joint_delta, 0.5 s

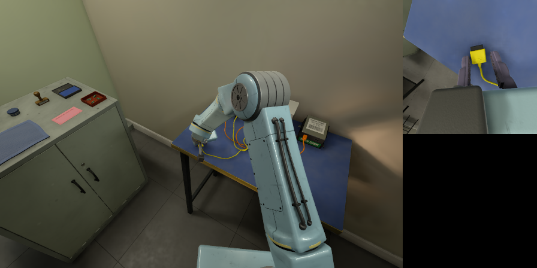R joints -17 47 14 102 -56 16 47, 595 261 22, 36 15 -92, 38 -92 0, 34. Torso joints 539. Base. Camera 21 192 679, 70 6 -71, 9 -100 0

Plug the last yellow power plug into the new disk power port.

R490506486500498487513500 B500500500
